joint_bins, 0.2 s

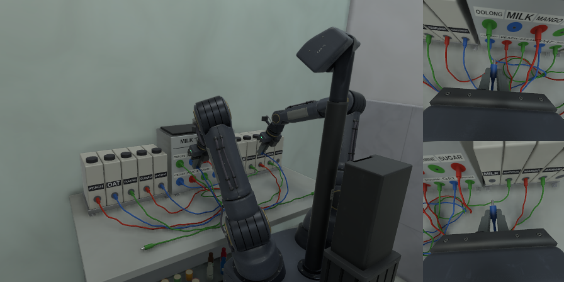R joints -46 12 -48 101 -13 41 2, 516 -246 211, 50 2 -87, 4 -100 0, 14. L joints -24 20 -2 99 -40 45 42, 533 116 193, 50 0 -86, 0 -100 0, 14. Torso joints 428. Base. Camera -468 657 632, 82 -50 -27, -52 -86 3

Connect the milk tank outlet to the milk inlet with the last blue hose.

143 140 136 135 134 109 128 1 128 128 128 128 128 128 128 0 128 128 128 128
